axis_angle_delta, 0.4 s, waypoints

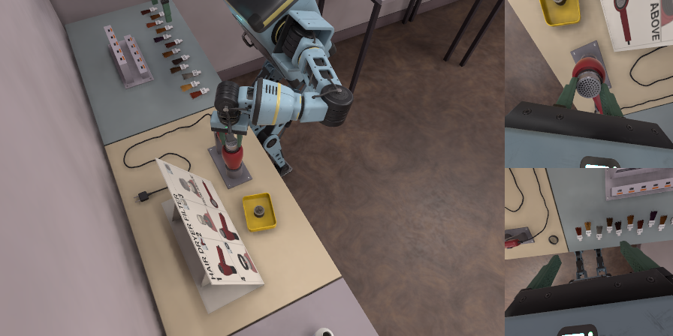R 422 -92 385, 0 0 -100, 0 -100 0, 110. L 438 413 198, 0 0 -100, 76 -65 0, 42. Base. Camera 748 1063 1165, -27 -46 -84, -85 52 -1

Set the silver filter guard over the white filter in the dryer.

right position: 0.0 0.0 0.0
left position: 0.0 0.0 -0.3; rotation: -0.92 0.40 0.03 0.1; gripper: 5.9
base: 0.0 0.0 0.0
